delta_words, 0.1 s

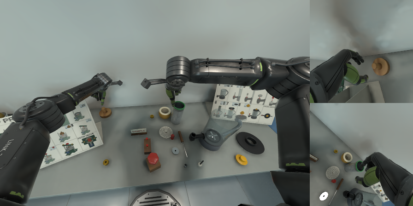R 83 334 374, 21 98 -3, -8 5 100, 19, tips 15 23 124, 15 70 126, 6 44 74, -10 40 66, -22 39 60. L -375 478 532, -25 94 -22, 64 -1 -77, 44, tips 15 -18 125, 24 -76 125, 6 -76 125, -10 -40 66, -21 -39 60. Base. Camera 625, 0 68 73, 100 0 0

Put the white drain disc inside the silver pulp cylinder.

R left 4 down 49 away 2 tipaway 0 open 1t500501500i500501500m500500500r500500500l500500500 L left 12 down 27 away 10 tipaway 1 cw 1t500500500i500500500m500500500r500500500l500500500
